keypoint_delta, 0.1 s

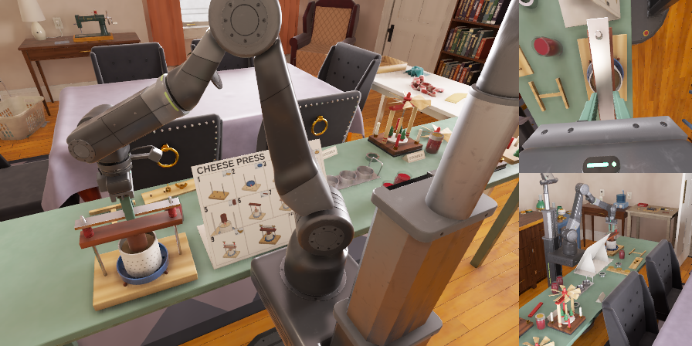R -310 503 571, 0 100 0, 37 0 -93, 27. Base. Camera 731, 1 56 83, 100 -1 0

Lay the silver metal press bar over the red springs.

R500500500495501513505501488 B500500500
